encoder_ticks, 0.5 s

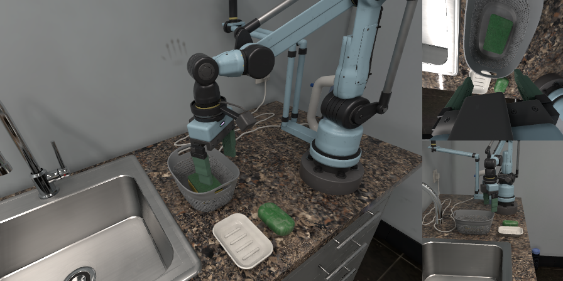R joints 14 4 114 0 94 51, 318 -79 143, -7 2 -100, -90 -43 6, 94. Camera 534 279 461, -42 -74 -52, -85 53 -7
2208,2090,3348,2052,3122,2626,94

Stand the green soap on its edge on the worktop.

2036,2076,3440,2063,3216,2311,94
